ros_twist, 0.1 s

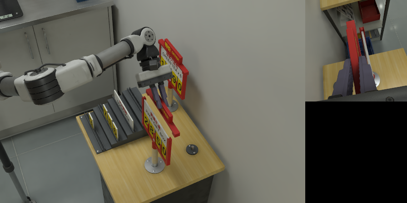R 816 -176 345, 18 -67 -72, -96 -27 0, 11. Camera 623 -1024 1288, 13 67 -73, 99 -17 1

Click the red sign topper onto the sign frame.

twist: {linear: {x: -0.005, y: -0.004, z: 0.001}, angular: {x: 0.00, y: 0.00, z: 0.00}}
gripper: {position: 0.000}
